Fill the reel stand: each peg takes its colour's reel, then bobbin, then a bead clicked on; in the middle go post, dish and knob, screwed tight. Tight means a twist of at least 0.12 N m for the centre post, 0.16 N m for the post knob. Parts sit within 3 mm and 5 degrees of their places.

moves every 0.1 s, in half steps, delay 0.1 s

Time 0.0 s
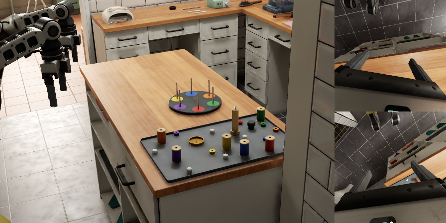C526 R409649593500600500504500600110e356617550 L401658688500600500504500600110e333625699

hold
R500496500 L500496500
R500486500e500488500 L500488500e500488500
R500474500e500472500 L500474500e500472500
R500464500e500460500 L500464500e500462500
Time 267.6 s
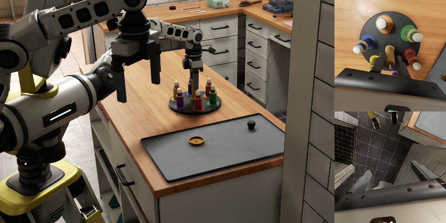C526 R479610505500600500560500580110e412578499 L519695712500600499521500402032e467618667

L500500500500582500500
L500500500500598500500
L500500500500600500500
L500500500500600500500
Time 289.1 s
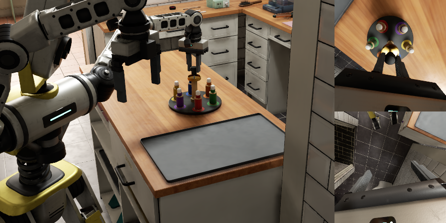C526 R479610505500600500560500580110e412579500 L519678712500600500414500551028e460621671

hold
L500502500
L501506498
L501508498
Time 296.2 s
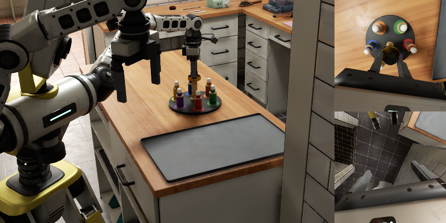C526 R479610505500600500560500580110e412579500 L519682712500600500485500401032e462617669

L500500500500588500500
L500500500500606500500
L500500500500610500500
L500500500500610500492
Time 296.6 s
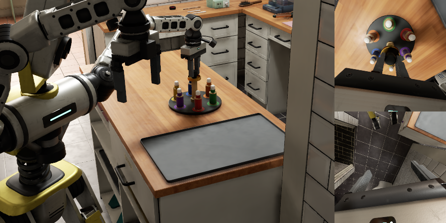C526 R479610505500600500560500580110e412579500 L519682712500600500422500437028e460620670

L500500500500610500500
L500500500500610500500e499504502
L500500500500610500500
L500500500500610500500
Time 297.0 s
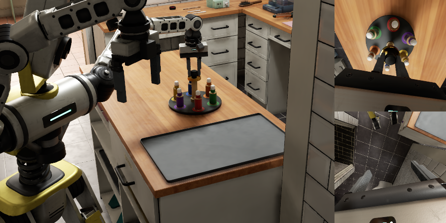C526 R479610505500600500560500580110e412579500 L519682712500600500400500505028e460622671

L500500500500610500500
L500500500500610500500
L500500500500610500500
L500500500500610500500
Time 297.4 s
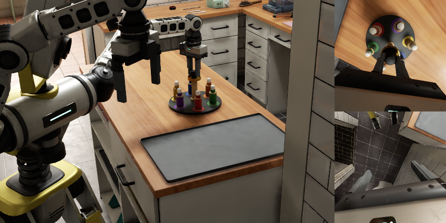C526 R479610505500600500560500580110e412579500 L519682712500600500437500578028e459624672

L500500500500610500500
L500500500500610500500
L500500500500610500500
L500500500500610500500e500502500
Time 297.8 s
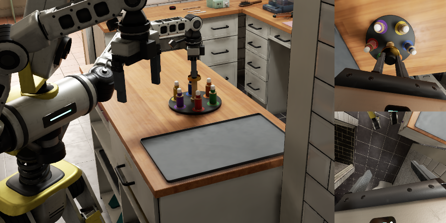C526 R479610505500600500560500580110e412579500 L519682712500600500516500599028e458627672

L500498500500610500500
L500498500500610500500
L500498500500610500500
L500498500500610500500
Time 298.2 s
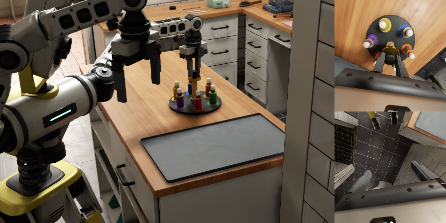C526 R479610505500600500560500580110e412579500 L519682712500600499584500555028e458628672

L500498500500610500500
L500498500501610498500
L500498500501602498500
L500498500500564500500
